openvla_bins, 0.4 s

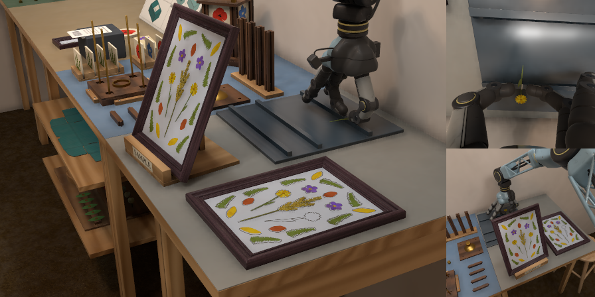R 263 -68 1343, 4 90 44, -41 -39 83, 19, tips 0 -22 158, 30 119 162, 0 20 160, -30 125 157. Camera 560, -4 -90 -44

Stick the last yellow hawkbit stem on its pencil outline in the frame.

128 130 129 128 128 128 24 128 131 128 128 128 128 128 126 128 128 128 128
